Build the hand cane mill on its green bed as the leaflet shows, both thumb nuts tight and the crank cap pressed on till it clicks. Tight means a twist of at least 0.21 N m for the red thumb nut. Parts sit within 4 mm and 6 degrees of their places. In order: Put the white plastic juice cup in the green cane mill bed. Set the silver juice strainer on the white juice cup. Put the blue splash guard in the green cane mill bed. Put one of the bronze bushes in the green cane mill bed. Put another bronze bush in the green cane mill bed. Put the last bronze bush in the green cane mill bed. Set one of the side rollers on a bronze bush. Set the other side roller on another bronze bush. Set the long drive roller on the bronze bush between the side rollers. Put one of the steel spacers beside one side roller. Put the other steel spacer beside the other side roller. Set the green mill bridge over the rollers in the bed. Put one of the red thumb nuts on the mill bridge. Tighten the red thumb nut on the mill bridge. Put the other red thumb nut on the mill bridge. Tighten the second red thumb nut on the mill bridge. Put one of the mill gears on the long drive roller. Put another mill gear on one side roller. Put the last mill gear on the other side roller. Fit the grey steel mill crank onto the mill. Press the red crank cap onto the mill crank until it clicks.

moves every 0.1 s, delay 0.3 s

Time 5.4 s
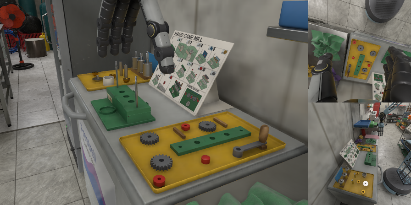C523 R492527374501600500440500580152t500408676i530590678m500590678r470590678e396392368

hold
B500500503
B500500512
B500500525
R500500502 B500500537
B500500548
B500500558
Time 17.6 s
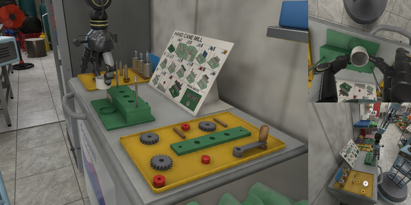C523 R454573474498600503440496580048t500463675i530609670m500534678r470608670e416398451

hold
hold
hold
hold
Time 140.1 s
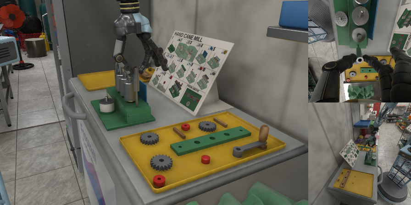C523 R486560452506600502591493541014t500480676i530595676m500518678r470594676e413400469

R500516500
R500508500e506505503
Re502502503
hold
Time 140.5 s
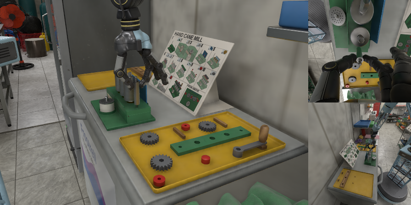C523 R485571452506600502591494541014t500480676i530595676m500518678r470594676e421405468

hold
R500500500t500509497m500488496
Rt500503499m500496499
Rt500499500m500501500
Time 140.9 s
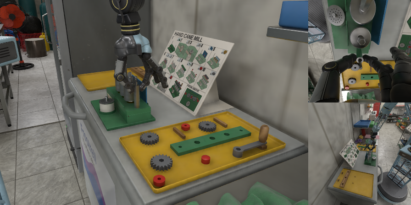C523 R486572452507600502591493541014t500480676i530595676m500518678r470594676e422406469

hold
Rt500499500
Rt500499500m500501500
R500498500t500497500m500503500
R500496500t500493499i500510495m500507499r500510495
R500492500i500519489r500519489
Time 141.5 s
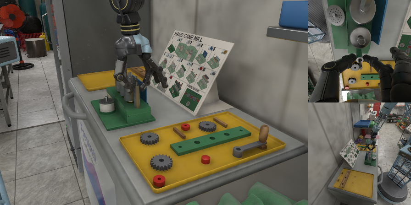C523 R486572452507600502591493541019t500478677i530595676m500520678r470594676e422406469

R499488500i500520488m500504500r500520488
R500485500t500498500i500518488r500518488
R500485500i500511492r500512491
R500490500i500507494r500508494
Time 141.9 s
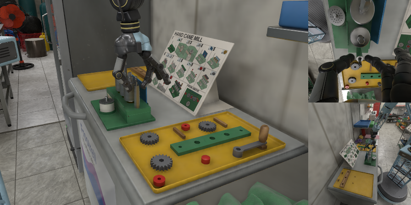C523 R486569452507600502591493541031t500472676i530611667m500526678r470611667e419404469

Ri500504496
Rr500502498
hold
R500498500r500501499
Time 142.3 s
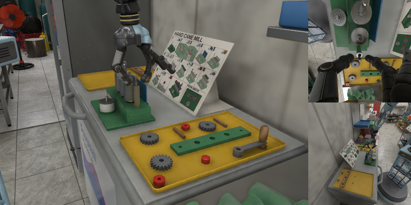C523 R485565452507600502591493541032t500471676i530623658m500527678r470624657e416402469

R500487500i500501500r500504496
R500475500
R499461500
R500453500r500503498
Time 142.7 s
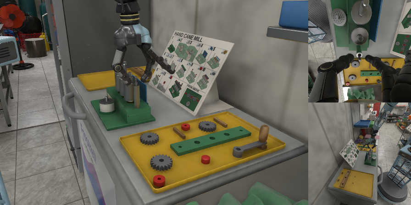C523 R486563452507600502591493541032t500471676i530625657m500527678r470622659e415401469

R500457500
R500469500
R500485500
R501495500
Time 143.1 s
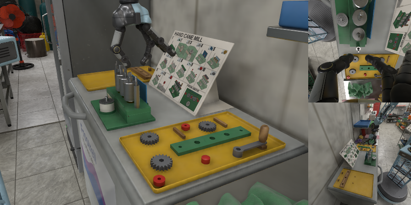C523 R485546452507600502591492541032t500471676i530625657m500527678r470624658e402394467

hold
R500500500
B500500499
B500500493
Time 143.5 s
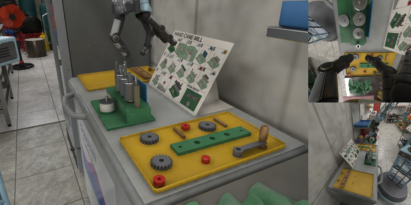C523 R486542452507600502591493541032t500471676i530625657m500527678r470625657e399392466

B500500481
R500500499 B500500466
B500500453
B500500443
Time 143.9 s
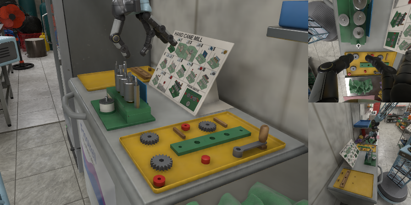C523 R486542449507600502592493539032t500471676i530625657m500527678r470625657e400392465

R500500499 B500500435
B500500430
B500500429
B500500431
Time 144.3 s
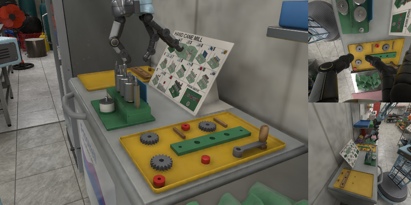C523 R488542427507600501597493524032t500471676i530625657m500527678r470625657e406392456

B500500436
B500500443
B500500454
B500500467
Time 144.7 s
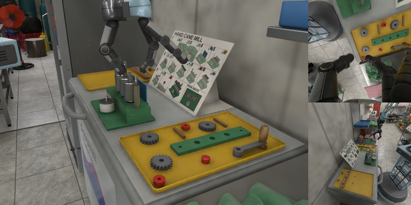C523 R486542398507600499600493504032t500471676i530625657m500527678r470625657e411392443

R500499501 B500500481
hold
R500500502
hold
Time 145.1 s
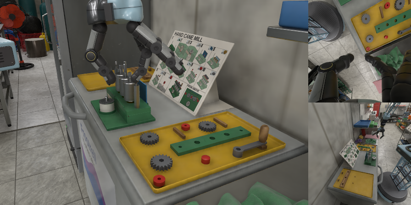C523 R482542384507600499600493493032t500471676i530625657m500527678r470625657e413392437

hold
hold
Rt500498501i500499501m500502501r500499501
Rt500484505i500491507m500516504r500492507
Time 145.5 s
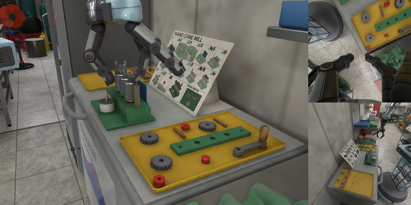C523 R482542384507600499600493493032t500471676i530625657m500527678r470625657e413392437

Rt500461506i500481513m500539505r500480514
Rt500447501i500476516m500548501r500472518
Rt500453496i500475514m500542496r500475514
Rm500526495
Rt500484495m500515496
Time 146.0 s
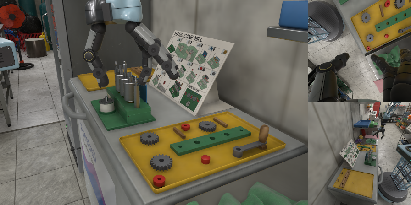C523 R482542384507600499600493493101t500438683i530607669m500562684r470606670e413392437

Rt500492497r500497501
Rt500496498
R504500502500502500500t500502499i500496500m500497500r500496500
R512500506500506501500t500506499i500493500m500493500r500493500
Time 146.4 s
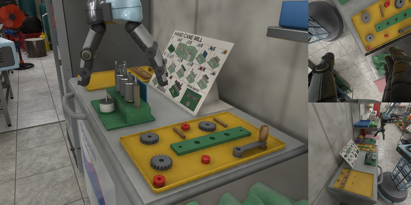C523 R482542384507600499600493493152t500410677i530591678m500589679r470592678e413392437

R523501512500511503500t500509500i500491500m500490500r500491500
R534502518501515504500t500509500i500491500m500490500r500491500
R542502522501518504500t500510500i500490500m500490500r500491500
R545502523501521504500t500508500i500490500m500490500r500490500
